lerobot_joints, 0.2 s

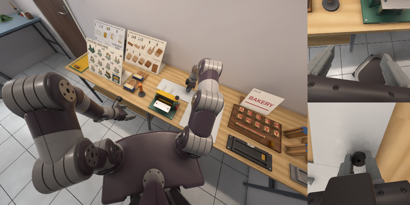R joints 24 53 19 65 0 43 -98, 515 -394 32, -1 0 -100, 96 -27 -1, 27. L joints 10 -9 52 128 105 35 15, 326 109 131, 36 -50 -79, -80 -60 1, 94. Torso joints 706. Base. Camera 9 -11 758, 50 -7 -86, -15 -99 0
{"right_j1.pos": 24.2, "right_j2.pos": 53.2, "right_j3.pos": 19.2, "right_j4.pos": 64.6, "right_j5.pos": -0.1, "right_j6.pos": 43.4, "right_j7.pos": -98.5, "right_grip.pos": 29, "left_j1.pos": 9.9, "left_j2.pos": -8.9, "left_j3.pos": 52.5, "left_j4.pos": 127.5, "left_j5.pos": 105.0, "left_j6.pos": 34.8, "left_j7.pos": 14.8, "left_grip.pos": 100, "t1.pos": 706.4, "forward.pos": 0.0, "left.pos": 0.0, "turn_left.pos": 0.0}

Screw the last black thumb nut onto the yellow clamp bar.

{"right_j1.pos": 21.3, "right_j2.pos": 45.8, "right_j3.pos": 20.3, "right_j4.pos": 70.4, "right_j5.pos": -0.1, "right_j6.pos": 44.1, "right_j7.pos": -106.5, "right_grip.pos": 0, "left_j1.pos": 10.0, "left_j2.pos": -8.9, "left_j3.pos": 52.5, "left_j4.pos": 127.6, "left_j5.pos": 105.0, "left_j6.pos": 34.9, "left_j7.pos": 14.8, "left_grip.pos": 100, "t1.pos": 706.4, "forward.pos": 0.0, "left.pos": 0.1, "turn_left.pos": 0.0}
